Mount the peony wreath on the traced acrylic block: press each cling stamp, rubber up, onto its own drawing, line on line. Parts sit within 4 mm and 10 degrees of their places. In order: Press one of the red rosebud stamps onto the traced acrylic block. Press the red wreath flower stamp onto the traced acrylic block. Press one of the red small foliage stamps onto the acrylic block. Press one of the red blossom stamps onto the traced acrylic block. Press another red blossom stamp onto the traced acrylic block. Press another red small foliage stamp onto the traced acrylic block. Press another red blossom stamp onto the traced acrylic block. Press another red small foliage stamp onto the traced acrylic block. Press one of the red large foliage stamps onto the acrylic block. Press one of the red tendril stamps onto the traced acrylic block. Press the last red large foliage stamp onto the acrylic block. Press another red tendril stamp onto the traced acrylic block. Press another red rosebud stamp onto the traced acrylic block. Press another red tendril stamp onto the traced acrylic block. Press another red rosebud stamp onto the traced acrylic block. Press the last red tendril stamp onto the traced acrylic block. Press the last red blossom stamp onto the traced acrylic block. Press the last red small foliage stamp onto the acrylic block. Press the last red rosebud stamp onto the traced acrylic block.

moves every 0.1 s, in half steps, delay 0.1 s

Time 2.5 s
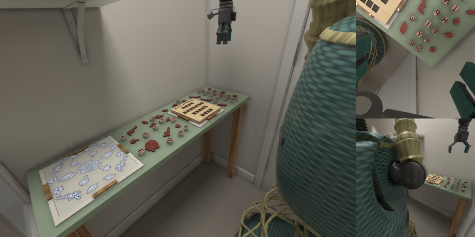C531 R555530484499600500537500593112e569427373

hold
R500508500
R500524500
R500546500499500498500
R499564498
R500580500e478508531
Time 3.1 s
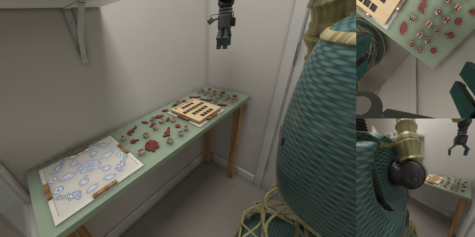C531 R555539484500600499537500593112e567428378

R502592499e474510541
R502594499e478508548
R502588499e483508551
R501574498e486508546
R499560498e488508539
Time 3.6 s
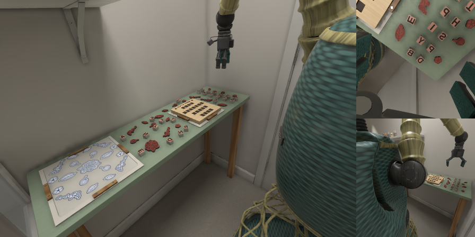C531 R555563484500600499537501593112e562430391

R499542498e491506527
R499528498
R500512500
hold
hold
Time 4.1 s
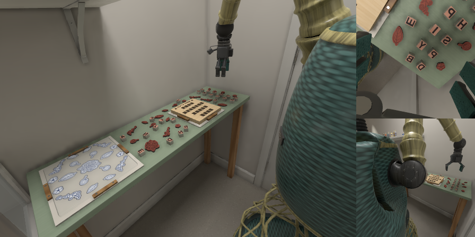C531 R555570484500600500537500593112e560432396

hold
R500500500
B495500502
B482500508
B470500514
B466499516
B472500514
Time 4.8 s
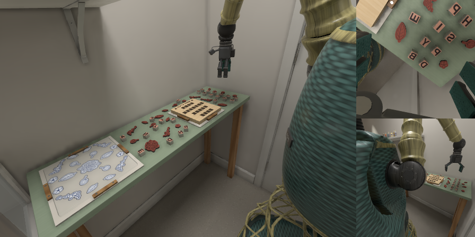C531 R560570479500600500535500594112e568431390

hold
B497500504
B500500507
B500500513
B500500519
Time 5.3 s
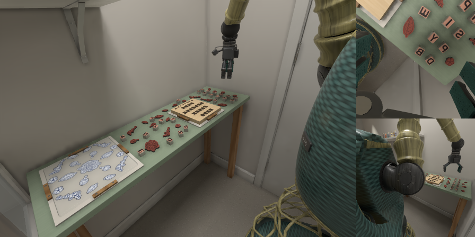C531 R559570475500600500532500595112e569431387

B500500525
R498500499 B500500530
B500500535
B500500540
R499500498 B500500545
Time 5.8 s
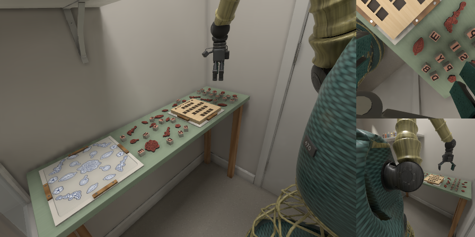C531 R542570466500600500521500598112e561431379

B500500550
R499500498 B501500555
B501500559
R498500499 B500500562
B500500566
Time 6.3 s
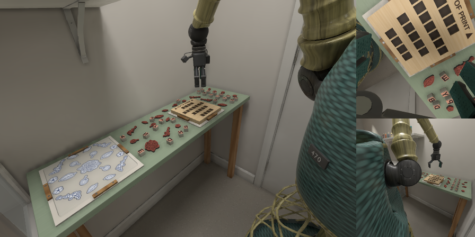C531 R514570446501600500500500600112e550432364

B500500570
B500500573
B500500575
B500500577
B500500580
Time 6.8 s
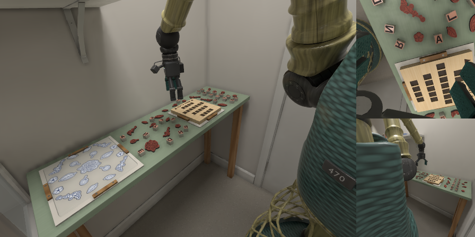C531 R483570410501600500473500596112e540432341

R499498498 B500500582
B500500583
B500500584
B500500585
B500500585
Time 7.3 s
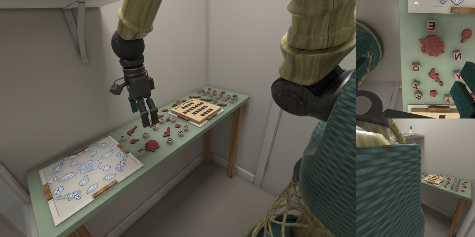C531 R462570360501600500444500583112e538432312

B500500584
B500500584
B500500584
B500500582
B501500581
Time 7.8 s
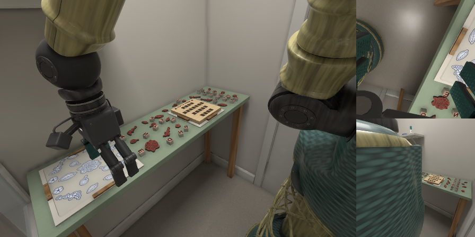C531 R458570306501600500421500561112e545432285

B501500579
B500500576
B500500573
B500500571
B500500568
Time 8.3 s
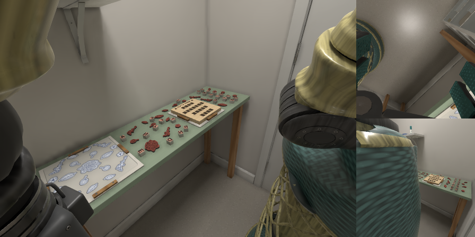C531 R469570257500600500406500535112e559432263

R501500502 B500500564
B500500560
B500500556
B500500551
B500500547
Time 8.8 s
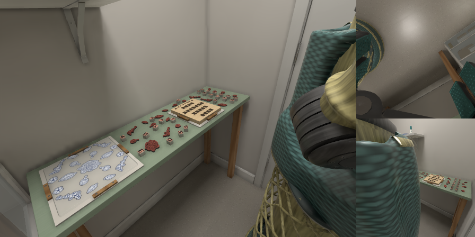C531 R488570223500600501401500512112e573432249

B500500542
B500500537
R499500502 B500500532
B500500527
B500500521
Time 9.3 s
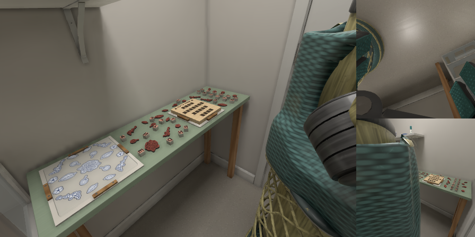C531 R503570204500600501400500498112e583432243

B500500515
R499498502 B500500510
hold
R500500500 B502500498
B505500490
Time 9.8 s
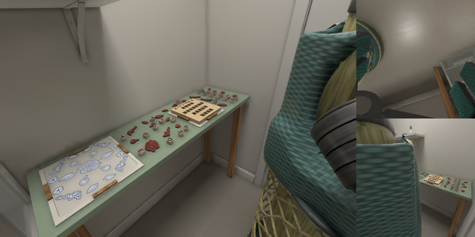C531 R508570199500600500400500494112e585431241

B508500482
B512500475
R499500502 B516499467
B520499459
B523499454
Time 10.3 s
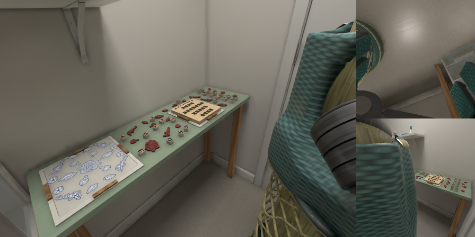C531 R497570204500600500400500503112e577431239

R500500500 B526499448
R501498502 B530498442
B532498436
B534498432
B536498428
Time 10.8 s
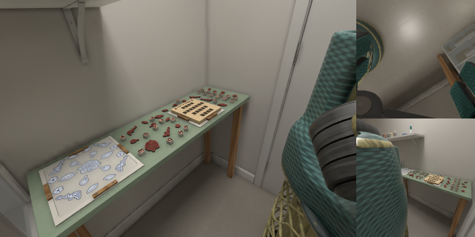C531 R475570220500600500403500525112e559431236

R500500500 B538497424
B540497421
R499500502 B540497420
B540497419
B541497419
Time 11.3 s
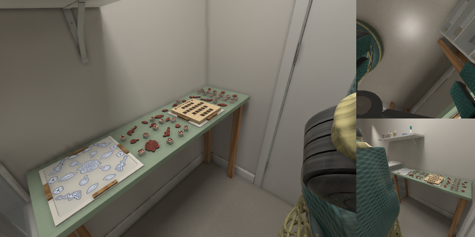C531 R450570248501600500415500552112e535431239

B541497419
B540497420
B539497422
B538497424
B536497428
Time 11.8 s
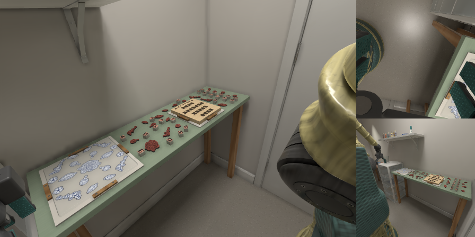C531 R435570283501600500435500576112e513431248

B534497432
B532497437
B529498444
R499500498 B526498450
B523498455
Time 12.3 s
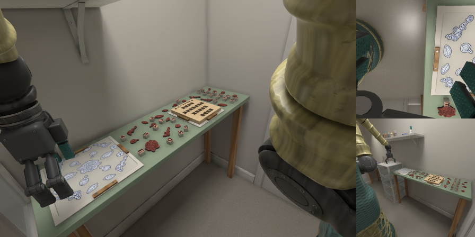C531 R430570314501600500455501590112e498431260

B520498461
R501498498 B516499469
B512499476
R501498498 B508499482
B505499489
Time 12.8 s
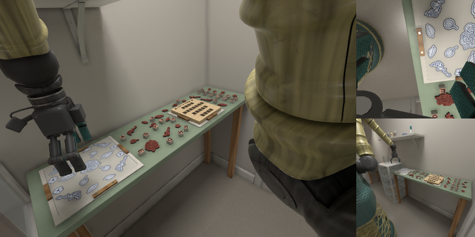C531 R431570329500600500467500594112e492431266

R499500498 B502499493
B501499490
B501499482
B503499473
R501500504 B504499465
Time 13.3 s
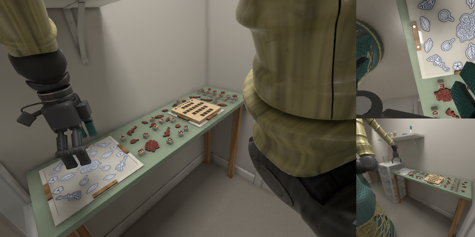C531 R433570335500600500471500596112e492431270

B505499459
B506499452
B507499445
B508499439
R502500501 B509499433
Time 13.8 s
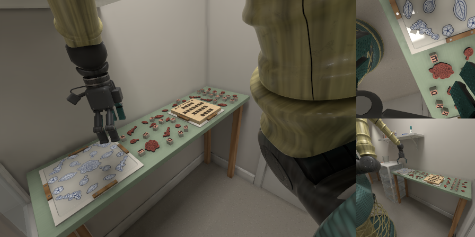C531 R449570360500600500490500599112e495431286

B509498429
B509498426
B510498424
B510498421
B510498421
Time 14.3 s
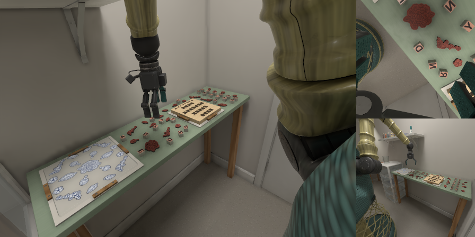C531 R481570391500600500519500598112e505431308

B509498422
B509498423
B509498424
B509498428
B508498433
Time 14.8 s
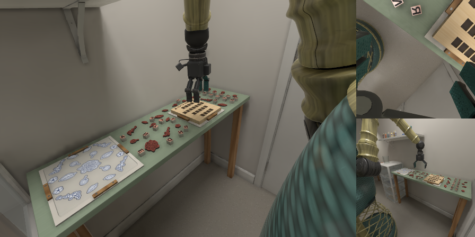C531 R523570412500600499547500588112e520431326

B507498438
B506498443
B505498449
B504498456
R498498499 B503498464
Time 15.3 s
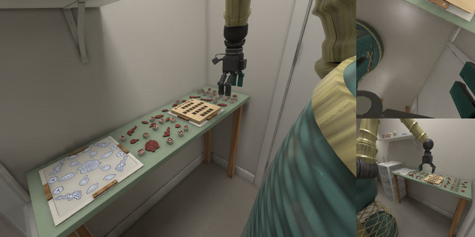C531 R556570419500600499565501576112e534431335

B502498473
B501498481
R498500499 B501498490
R496500499
hold
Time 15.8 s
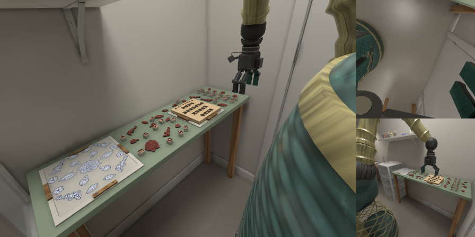C531 R566570420500600500570500571112e537431337

hold
hold
hold
hold
R498502515500506500460 B500500500
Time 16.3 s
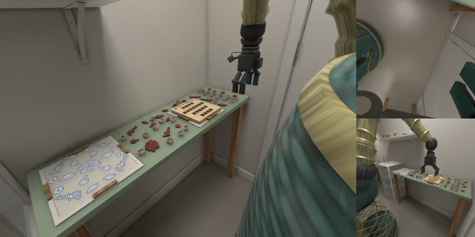C531 R566570420500600500570500571112e537431337

R499506534502514499460
R499510554502522499460
R497514569500528500460
R494516583500528500464e472542570
R495520593500528500500e472548577
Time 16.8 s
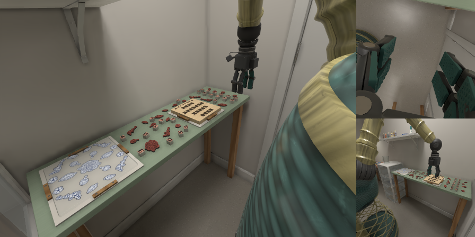C531 R566572433500600500582500557055e532439350

R496522597502530499500e477550579
R495522599502530499500e481552578
R494524597502528501500e483556578
R496526597502528501500e486560575
R496528597502530499500
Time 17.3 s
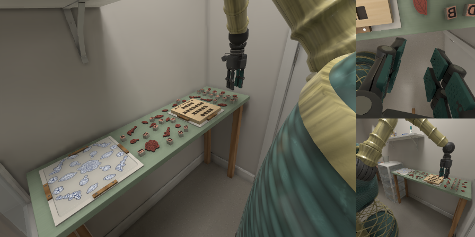C531 R565579460500600499594500533038e526454372

R494532597502530499500
R494534597502528499500
R497534599502530501500
R497536599502530501500e501576570
R496538597502528499500e500582566
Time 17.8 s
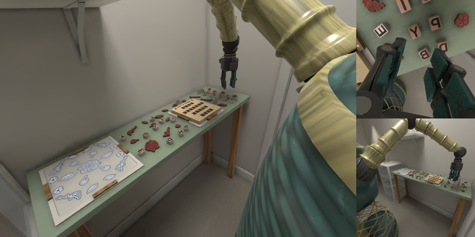C531 R564588488500600499600500505038e526474393

R495538591502528499500e507578562
R496534582502530501500e511572555
R497528569504528501500
R497522555504524499500
R496514537502518501500
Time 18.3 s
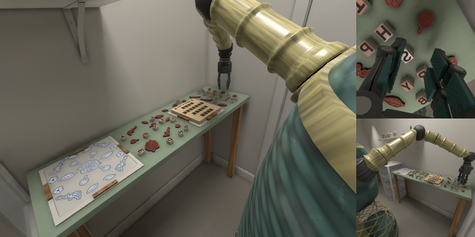C531 R563597510501600499598499478038e528494407

R497508520502512501500
R500500508
hold
R499498498
hold
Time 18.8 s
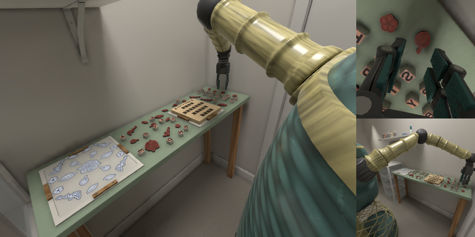C531 R563599515500600500596500471038e529496409

hold
hold
hold
R499496498
hold
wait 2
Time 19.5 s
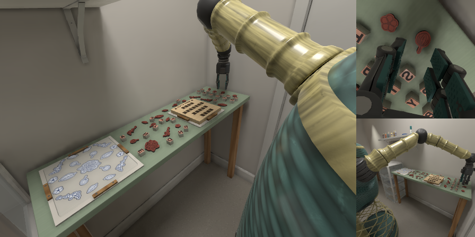C531 R563599514500600500596500471038e529496408

R504504501500504500500
R509510502498508501500
R508514500
R504516499
R499524498
R499532498
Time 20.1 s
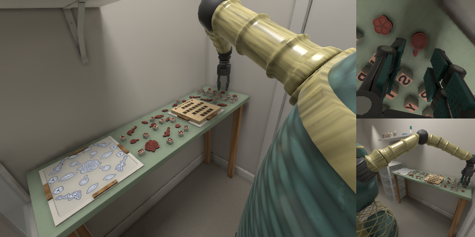C531 R564602515500600499595500468038e530498410

R500532500e493522506
R500524500
R498512499
R499504498
hold
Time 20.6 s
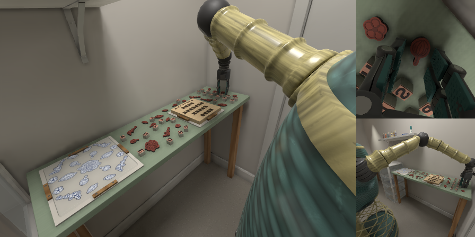C531 R564609515500600499595500468038e529502412

hold
R499498498502500499462
hold
hold
hold
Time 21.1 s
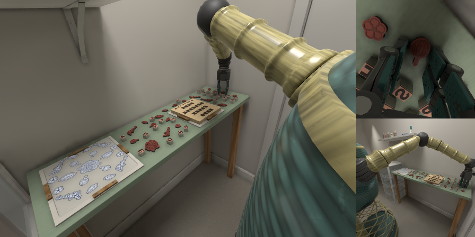C531 R564609515500600500595500468024e529502411

hold
hold
R500484500
R498470501
R497456497
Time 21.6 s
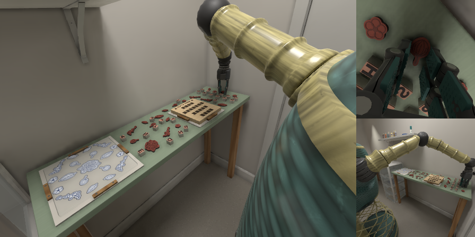C531 R564606515500600500595500468024e529500411

R493450491500496500500
R480456481498490501500
R464468469498486501500e475470470
R447480453500482500500e457468458
R433488440500478500500e452464449
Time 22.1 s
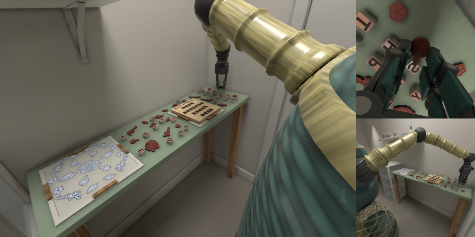C531 R556597508500600500597500478024e524491403

R426490430498478499500e451462443
R421492427498478499500e450464439
R419492425498478501500e451466437
R418494423498478501500e453468436
R419492425498478501500e455470436
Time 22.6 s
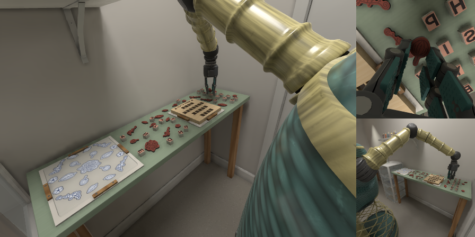C531 R535595488500600500600500499024e510481386

R417492426498478501500e459472435
R419494425498478501500e461476434
R419494425498476501500e462478434
R419494425498478501500e464480433
R419496425498478501500e466482433
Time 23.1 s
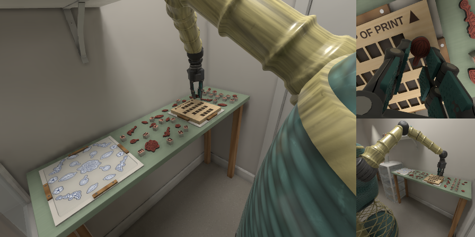C531 R512594468500600499598500520024e499474367

R419496427498478501500e474480437
R421498427498478501500e500462450
R420498425498478501500e528446465
R419496425498478501500e536446473
R419496425498478501500e530454475
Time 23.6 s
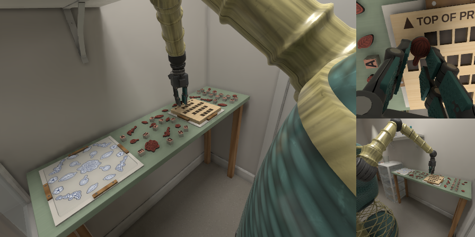C531 R490593448501600498591500541024e499464354

R417498426498478501500e520464476
R419500425498478501500e519470478
R420500425498478501500e518476484
R419500427498476501500e512482482
R419500427498476501500e506486484
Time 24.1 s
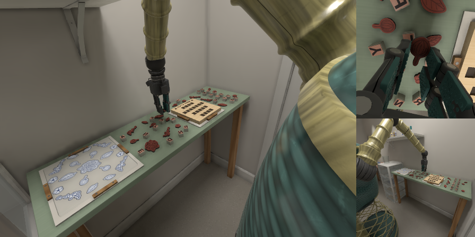C531 R467593427502600498580499560024e503456347

R419502425499478502500e507488488
R419502425499478502500e509490495
R420502425498478501500e500498492
R419502427498478501500e496502495
R419504425500478500500e490506494
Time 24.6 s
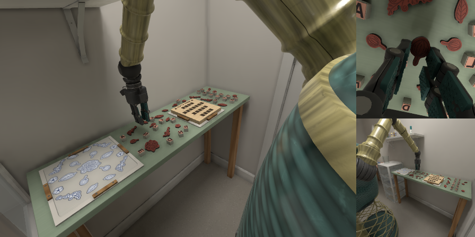C531 R445594407503600498565500576024e503455343

R420506425500478500500e490508501
R419506425498478501500e485512500
R419506427498478501500e487516504
R419506427498478501500e487518512
R419504425499478502500e484520511
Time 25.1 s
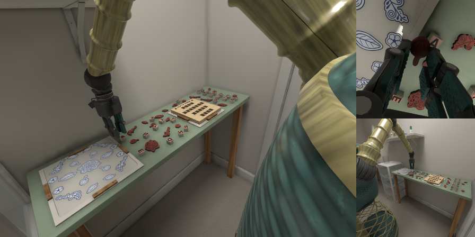C531 R422595387504600499548499588024e498459343

R420506425499478502500e479524508
R421506427498478501500e476530511
R425506432498478501500e479534521
R432506436500478500500e476534511
R444504447500478500500e476530505
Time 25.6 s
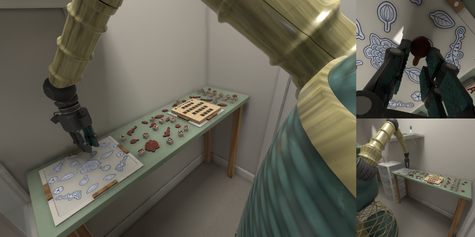C531 R401597367504600499528500596024e492468346

R454502457498482501500e483526515
R471504473498486501500e490520517
R484502486501492502500e493510506
R491500492501496502500e498504501
hold
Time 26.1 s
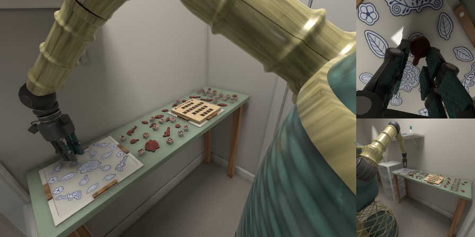C531 R394598360504600499517500599024e489472347

R500500500
hold
hold
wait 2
R502502501
hold
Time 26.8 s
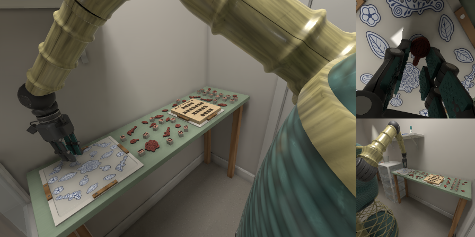C531 R393598360504600499517500599024e489472347

hold
hold
R503512497
R507524496
R505528496
